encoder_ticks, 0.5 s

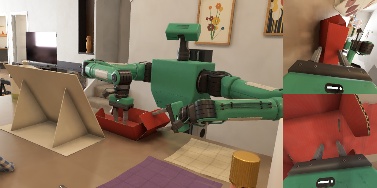R joints 94 16 -90 98 -86 90 -107, 535 23 935, 0 0 -100, 15 -99 0, 44. L joints 80 76 -84 114 146 -48 19, 517 232 991, 12 -91 -40, 5 -40 92, 56. Torso joints 555. Base. Camera 1220 814 1286, -70 -68 -20, -70 71 6
3115,2231,1021,3158,1065,3073,827,44,2958,2907,1087,3342,3708,1508,2264,56,555,0,0,2048

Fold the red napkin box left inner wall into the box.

3102,2231,1011,3155,1054,3062,825,44,3038,2868,1063,3357,3548,1467,2446,56,553,0,0,2048
